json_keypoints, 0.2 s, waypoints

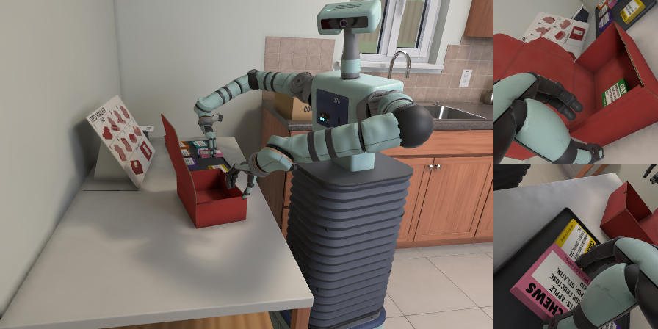R 428 -376 854, 0 0 -100, 8 100 0, 62, tips 13 3 105, 18 78 106, 4 78 105. L 522 178 937, 18 -19 -97, -33 91 -24, 40, tips 13 -13 105, 18 -66 105, 4 -66 106. Base. Camera 860 999 1359, -38 -85 -36, -92 39 5
{"right": {"points": [427.2, -376.0, 974.2, 424.3, -417.2, 854.2, 431.2, -335.1, 854.2], "thumb": [13.1, 3.1, 105.2], "index": [17.6, 77.7, 105.7], "middle": [3.6, 78.4, 105.1]}, "left": {"points": [500.4, 200.6, 1052.9, 511.7, 205.2, 929.8, 531.7, 150.0, 944.4], "thumb": [12.8, -13.1, 104.6], "index": [17.7, -66.3, 104.8], "middle": [3.9, -66.1, 105.7]}, "base": [0.0, 0.0, 0.000]}

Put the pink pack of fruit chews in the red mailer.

{"right": {"points": [465.9, -296.5, 1031.0, 451.5, -327.5, 911.0, 479.4, -265.2, 910.9], "thumb": [13.8, 20.6, 104.6], "index": [17.4, 65.5, 105.9], "middle": [3.6, 72.1, 104.4]}, "left": {"points": [499.9, 201.4, 1053.0, 511.3, 205.8, 929.9, 531.1, 150.8, 944.5], "thumb": [12.7, -13.4, 104.6], "index": [17.8, -66.1, 104.8], "middle": [3.9, -65.9, 105.6]}, "base": [0.2, -1.0, 0.001]}
